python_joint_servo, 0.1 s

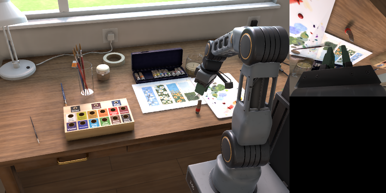R joints 99 5 122 10 48 126, 24 -373 95, 11 -11 -99, 78 62 2, 22. Torso joints 331. Base. Camera 525 496 794, -23 -76 -61, -96 27 3
arm.servo_j([1.733, 0.093, 2.121, 0.176, 0.840, 2.199])
arm.gripper.move(0.022)
torso.move(0.331)
base.move(0.000, 0.000, 0.000)

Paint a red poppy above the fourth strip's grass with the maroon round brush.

arm.servo_j([1.808, 0.166, 2.046, 0.321, 0.876, 1.747])
